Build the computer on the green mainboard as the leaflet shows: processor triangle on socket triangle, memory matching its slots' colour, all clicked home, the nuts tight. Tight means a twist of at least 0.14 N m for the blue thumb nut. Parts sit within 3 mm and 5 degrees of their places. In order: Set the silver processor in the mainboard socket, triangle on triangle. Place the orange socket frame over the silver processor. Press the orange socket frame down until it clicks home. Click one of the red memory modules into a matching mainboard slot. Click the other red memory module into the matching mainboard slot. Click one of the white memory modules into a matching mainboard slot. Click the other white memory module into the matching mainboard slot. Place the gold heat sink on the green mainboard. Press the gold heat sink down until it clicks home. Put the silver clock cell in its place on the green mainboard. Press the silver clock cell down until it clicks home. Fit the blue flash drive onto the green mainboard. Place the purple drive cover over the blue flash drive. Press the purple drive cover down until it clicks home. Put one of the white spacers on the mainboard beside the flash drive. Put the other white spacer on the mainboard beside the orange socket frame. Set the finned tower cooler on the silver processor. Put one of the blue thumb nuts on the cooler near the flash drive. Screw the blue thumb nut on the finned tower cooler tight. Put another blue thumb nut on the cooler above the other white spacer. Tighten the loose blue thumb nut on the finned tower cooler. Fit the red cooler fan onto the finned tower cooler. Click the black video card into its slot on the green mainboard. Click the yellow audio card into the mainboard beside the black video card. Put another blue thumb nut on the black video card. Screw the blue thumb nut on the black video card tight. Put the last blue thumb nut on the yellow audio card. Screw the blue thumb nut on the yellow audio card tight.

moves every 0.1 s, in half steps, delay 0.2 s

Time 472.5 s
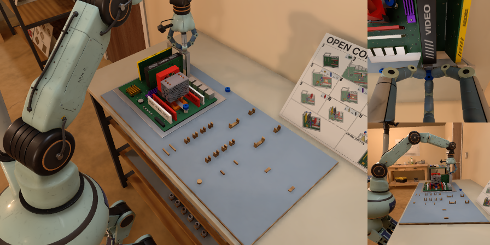C546 R495651498500600500514500599014t500485631i514506632m487508631e449572426

R501498502501618502500
R501498502501618502500
R499498503500616500500i479495485m514488487
R499498503500620500500m512485487
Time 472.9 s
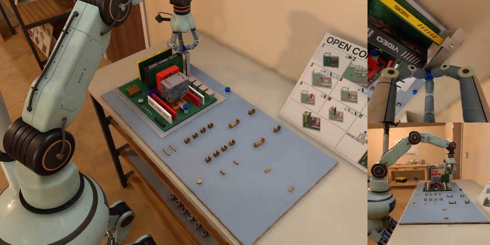C546 R495651498499600500586500552014t500485631i515504632m489510631e450572426

R501498502500620500500
R502498499500620500500t500508495i483503490m507483490
R502498499500620500500t500507496i483506491m505481491
R501498497500614500500t500508495i483508491m504478490
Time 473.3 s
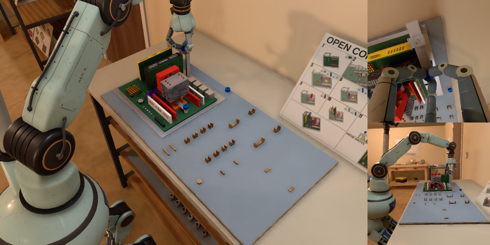C546 R495651499500600500590500456014t500486631i514498631m492516631e449572426

R497498495500588500500i484510492m504476489
R495498494500556500500i486512493m502475489
R495496494501544502500t500509496i486512495m503475491
R495496494501540502500t500508497i488512497m501477493
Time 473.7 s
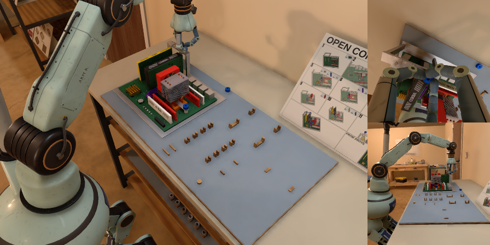C546 R495652499500600500544500410011t500487630i510496629m495516630e450573426

R495496494500538500500t500507498i491512499m499479495
R495498494500540500500t500505498i494512500m496482497
R497500499500492500500t500506498m496483499
Ri493507498m497487499
